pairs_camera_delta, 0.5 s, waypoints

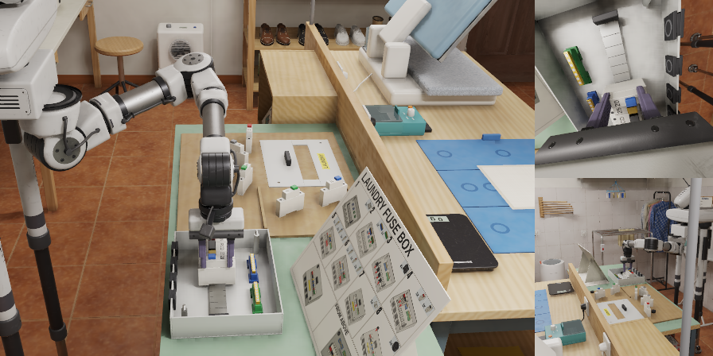R -108 177 1300, -3 87 50, -100 2 -10, 44. Base. Camera 881, 4 -87 -50

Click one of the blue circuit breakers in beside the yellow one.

position x=+0 y=+16 z=+10 rotation rx=+0.1 ry=+0.2 rz=+0.1 grip=-10 | base forward=+0 left=+0 turn_left=+0.0
